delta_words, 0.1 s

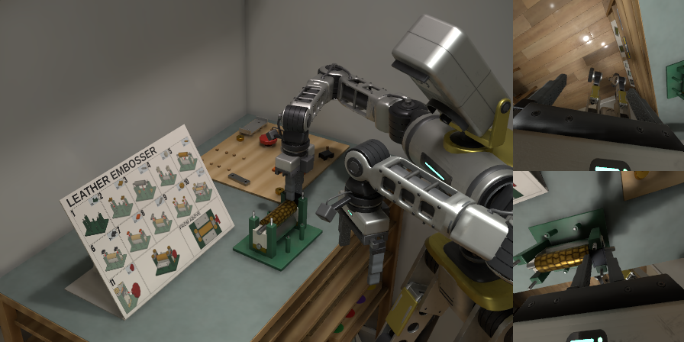R 91 929 1450, 0 100 0, 58 0 82, 27. L 185 781 992, 0 100 0, -32 0 95, 110. Base. Camera 1045, 0 51 86, 100 1 0

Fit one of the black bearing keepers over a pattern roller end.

R tipaway 0 open 15 L right 0 B500500500
